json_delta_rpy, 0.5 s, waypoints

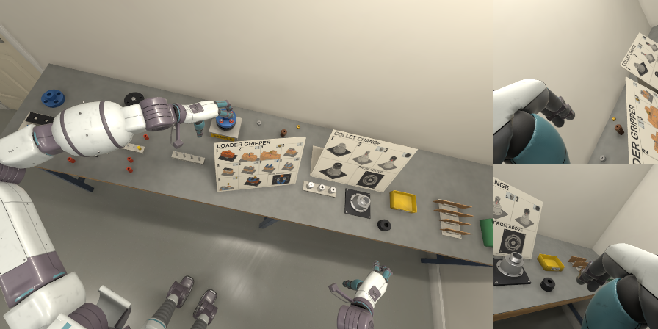R 568 -518 245, 30 -17 -94, 81 -48 35, 119, tips 21 -14 152, 30 130 154, 6 130 155. L 760 259 390, 30 -14 -94, -83 46 -33, 119, tips 21 14 152, 30 -130 154, 6 -130 154. Base. Camera 375 7 1169, 36 8 -93, 48 -87 11

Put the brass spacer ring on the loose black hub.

{"right": {"position": {"x": 0.0, "y": 0.1, "z": 0.4}, "thumb": {"thumb_x": -0.1, "thumb_y": 0.1, "thumb_z": 0.0}, "index": {"index_x": 0.0, "index_y": -0.1, "index_z": 0.0}, "middle": {"middle_x": 0.0, "middle_y": -0.1, "middle_z": 0.0}}, "left": {"position": {"x": -2.8, "y": 0.2, "z": -1.9}, "rotation": {"roll": -0.5, "pitch": 1.5, "yaw": 0.6}, "thumb": {"thumb_x": -0.1, "thumb_y": -0.1, "thumb_z": 0.0}, "index": {"index_x": 0.0, "index_y": 0.1, "index_z": 0.0}, "middle": {"middle_x": 0.0, "middle_y": 0.1, "middle_z": 0.0}}}
